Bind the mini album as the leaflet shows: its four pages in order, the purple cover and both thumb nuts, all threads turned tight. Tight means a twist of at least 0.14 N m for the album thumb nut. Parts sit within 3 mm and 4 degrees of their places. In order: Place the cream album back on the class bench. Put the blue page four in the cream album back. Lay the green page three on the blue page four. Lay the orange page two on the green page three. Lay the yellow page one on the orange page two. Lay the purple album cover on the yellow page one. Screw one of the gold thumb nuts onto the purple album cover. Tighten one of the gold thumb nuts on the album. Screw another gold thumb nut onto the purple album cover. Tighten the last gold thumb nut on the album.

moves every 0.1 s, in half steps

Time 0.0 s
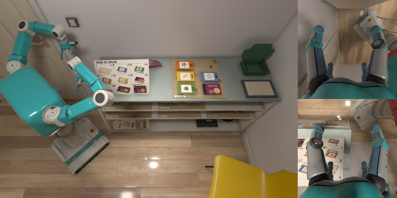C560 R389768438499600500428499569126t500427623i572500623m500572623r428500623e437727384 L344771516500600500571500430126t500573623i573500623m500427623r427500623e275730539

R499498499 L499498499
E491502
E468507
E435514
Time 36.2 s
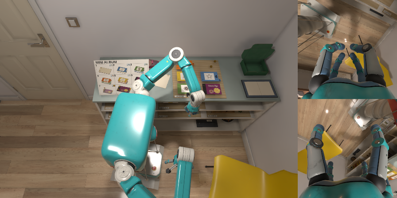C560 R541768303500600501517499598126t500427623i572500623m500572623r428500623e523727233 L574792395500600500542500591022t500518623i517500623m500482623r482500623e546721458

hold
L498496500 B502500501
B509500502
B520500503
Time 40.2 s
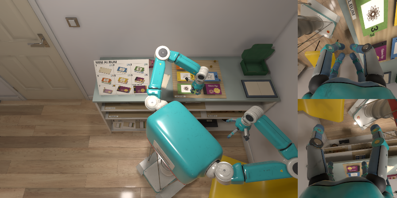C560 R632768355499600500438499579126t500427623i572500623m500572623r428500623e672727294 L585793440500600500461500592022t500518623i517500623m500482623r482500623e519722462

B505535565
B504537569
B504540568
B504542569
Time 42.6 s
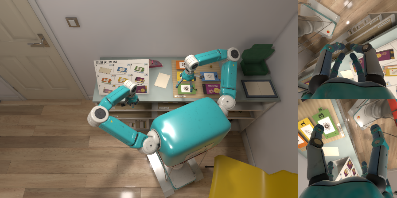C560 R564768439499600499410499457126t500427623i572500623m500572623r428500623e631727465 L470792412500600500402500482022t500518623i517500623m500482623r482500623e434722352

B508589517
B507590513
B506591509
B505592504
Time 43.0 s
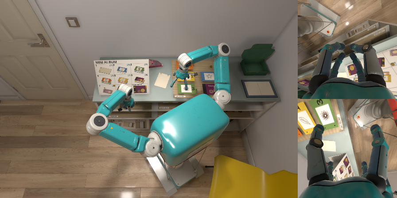C560 R554768442500600499415499448126t500427623i572500623m500572623r428500623e618727474 L464793405500600500404500472022t500518623i517500623m500482623r482500623e435722342

B505593500
B505594495
B504595490
B503596485
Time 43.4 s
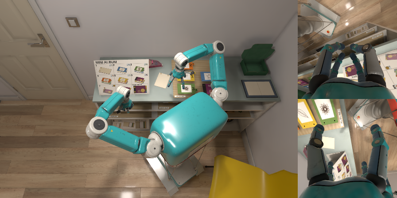C560 R550768444500600499417499444126t500427623i572500623m500572623r428500623e613727478 L461793403500600500405500468022t500518623i517500623m500482623r482500623e435722338

R505496496 L504496499
hold
L497498497
R496498498
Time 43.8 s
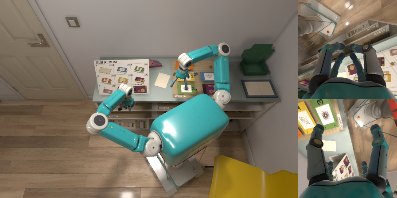C560 R555768442499600499414499449126t500427623i572500623m500572623r428500623e617727475 L465792406500600500404500473022t500518623i517500623m500482623r482500623e435722341

hold
hold
R507496500
hold
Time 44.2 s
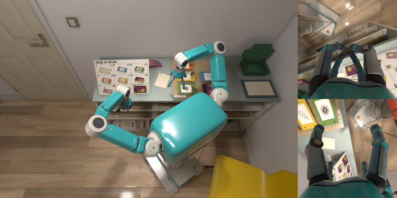C560 R553768443500600499414499448126t500427623i572500623m500572623r428500623e618727475 L463793407500600500404500472022t500518623i517500623m500482623r482500623e433722343

hold
hold
B501500500 E496500
R502498499 L501498502e497508502 E477501
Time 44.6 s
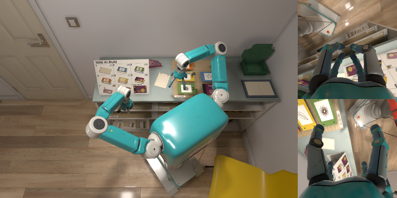C560 R552767442500600500415500447126t500427623i572500623m500572623r428500623e616727476 L462792404500600500404500470022t500518623i518500623m500482623r482500623e434722341

R515498503500504500500 L506498511500504500500e492518506 E447501
R520492496501506502500 L513492502 E412502
R500498500 L500498500 E383502
R493500499500498500500 L498500499500498500500 E365503
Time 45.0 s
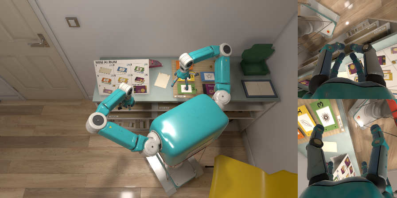C560 R556768442499600499413499451126t500427623i572500623m500572623r428500623e622727473 L464792408500600500403500475022t500518623i518500623m500482623r482500623e433724345

R496498495500496500500 L501496494 E359503
R497496497 L501496494500498500500 E367503
L499498496 E389502
R498498502 L498500498e504492498 E421501
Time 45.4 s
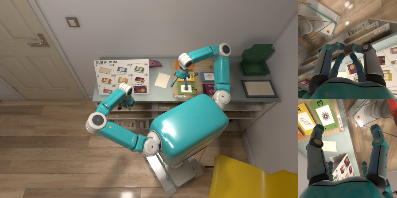C560 R556767442499600499413499450126t500427623i572500623m500572623r428500623e621727473 L464792408500600500403500474022t500518623i518500623m500482623r482500623e432724345

hold
hold
hold
hold
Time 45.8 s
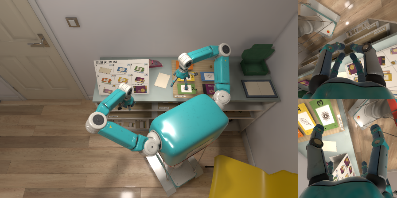C560 R555768442499600499413499450126t500427623i572500623m500572623r428500623e621727473 L464792408500600500403500474022t500518623i518500623m500482623r482500623e433723345

hold
hold
hold
R500498498 L500496498 B500499503
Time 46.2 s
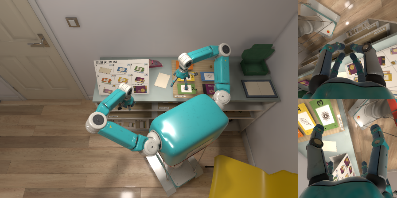C560 R555768442499600499413499450126t500427623i572500623m500572623r428500623e621727473 L464793408500600500403500474022t500518623i518500623m500482623r482500623e433723345

B500499515
B500499531
R499498496500498500500 L499498496500498500500 B500500541
L499498496 B500501535
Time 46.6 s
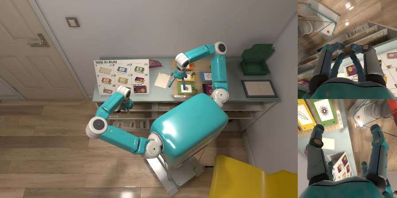C560 R550768442499600499417499444126t500427623i572500623m500572623r428500623e613727477 L461792401500600500406500467022t500518623i518500623m500482623r482500623e434723336

B500503520
L502498502
R504496498
hold
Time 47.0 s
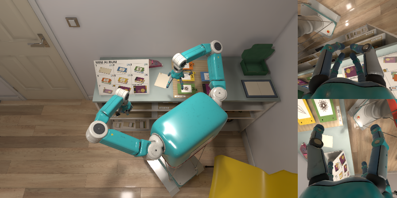C560 R547768442499600499419499441126t500427623i572500623m500572623r428500623e609727479 L460792398500600500407500464022t500518623i518500623m500482623r482500623e436723332

hold
hold
hold
hold
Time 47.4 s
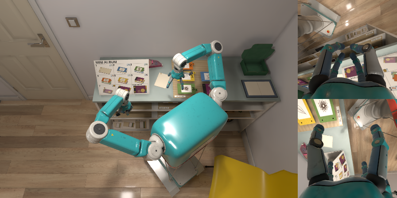C560 R547768441499600499419499441126t500427623i572500623m500572623r428500623e609727479 L460792398500600500407500464022t500518623i518500623m500482623r482500623e436723332

hold
hold
Ri501500499r499500499 B500500500
Ri507500497r493500497
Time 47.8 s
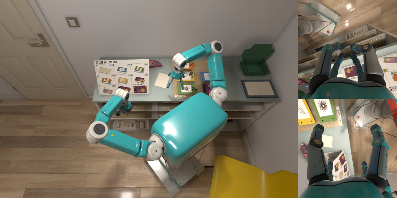C560 R547768441500600499419499441126t500427623i573500623m500572623r427500623e609727479 L460793398501600500407500464022t500518623i518500623m500482623r482500623e436723332

Ri512500494r488500494
Ri519500489r481500489
hold
Ri511500492r489500492
